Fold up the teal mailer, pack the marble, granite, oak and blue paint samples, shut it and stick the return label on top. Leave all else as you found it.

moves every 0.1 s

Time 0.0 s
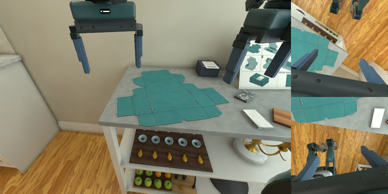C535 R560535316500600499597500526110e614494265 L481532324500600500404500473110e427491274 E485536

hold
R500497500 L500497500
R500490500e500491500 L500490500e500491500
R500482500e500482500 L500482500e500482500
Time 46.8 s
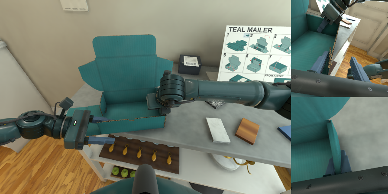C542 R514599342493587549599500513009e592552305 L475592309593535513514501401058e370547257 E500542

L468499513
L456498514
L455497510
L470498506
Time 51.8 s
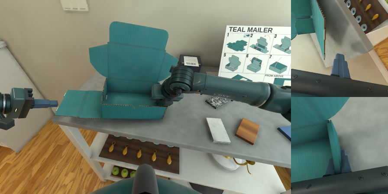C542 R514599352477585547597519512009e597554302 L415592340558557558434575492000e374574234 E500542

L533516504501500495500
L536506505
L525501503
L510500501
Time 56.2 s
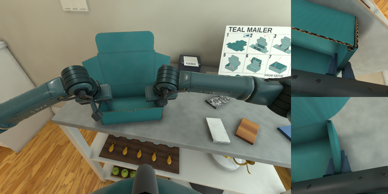C542 R513599352494587548599500512009e589551306 L458594345499586551401507487012e393568286 E500542

L500504500498500507500
L500504500498500505500
hold
L501503500499500500500
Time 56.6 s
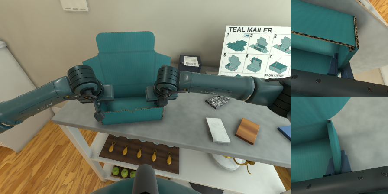C542 R513599352494587548599500512009e589551306 L458594345493586551401500487009e395567289 E500542

hold
hold
L501507499499500499509
L501511499
L501515499
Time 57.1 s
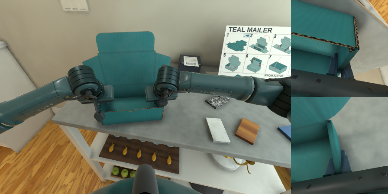C542 R513599352494587548599500512009e589551306 L458595346493586551401500488010e395567289 E500542

L501518499
L501519500
L501519500
L501519500
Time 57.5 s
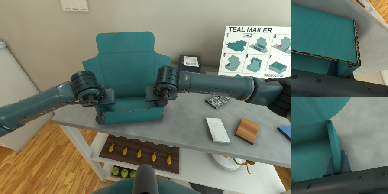C542 R513599352494587548599500512009e589551307 L458599345493586551401500488010e395569288 E500542

L501519500
L500519500499500499509
hold
L500517501501500500500
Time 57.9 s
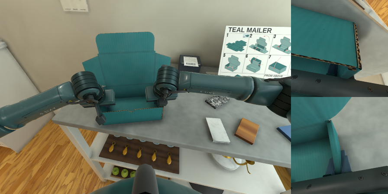C542 R513599352495587548599500512009e589551307 L458600345494587548401500488010e395569288 E500542

hold
hold
hold
R499500502502499500540 L500516501502500500540
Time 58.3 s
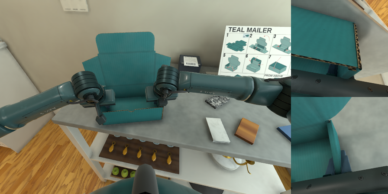C542 R513599352495587548599500512009e589551307 L458600345494587548401500488010e395569288 E500542

R499500502502499500540 L500516501502500500540
R499500502502499500540 L500516501502500500537
R500502501501500500540
R500502501501500500540
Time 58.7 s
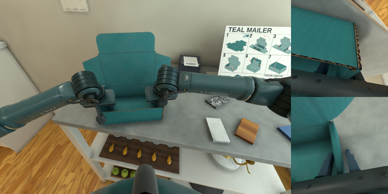C542 R513599352494587550599500513037e589551307 L458600345495588548401501488046e395569288 E500542

R500502501500500500540
R500502501500500500534
hold
hold
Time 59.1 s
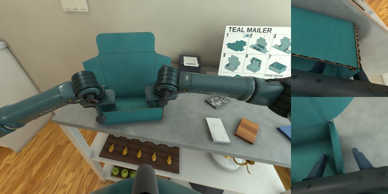C542 R513599352494587550599500513073e589551307 L458600345495588548401501488056e395569288 E500542

hold
hold
hold
R500492498 L499505500
R501475491 L500487496
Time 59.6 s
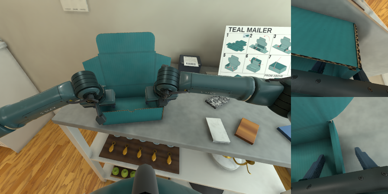C542 R513598351494587549599500513080e589551306 L458600345494588547401500488056e395569288 E500542

R502459486 L501469491
R502453482 L502456486
R511457482496502501500 L501458485501497497500e496477506
R526463483488503501500 L500462488499493492500e493471504
